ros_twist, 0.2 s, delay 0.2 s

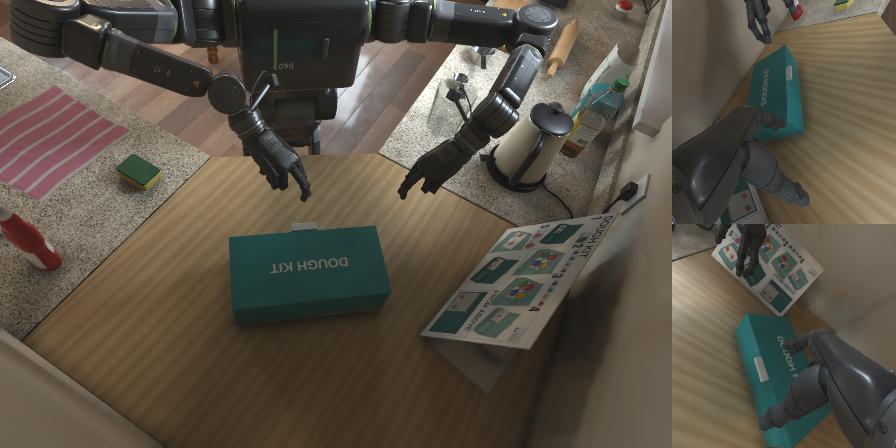R 364 -90 223, 8 8 -99, 72 68 11, 96, tips 15 -10 124, 23 103 125, 7 104 125, -10 40 66, -22 40 59. L 388 231 193, 0 0 -100, -29 96 0, 96, tips 15 11 123, 23 -100 126, 7 -104 126, -10 -40 66, -22 -39 59. Base. Camera 925 -196 988, -49 22 -85, 21 97 12

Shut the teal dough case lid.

finished: true
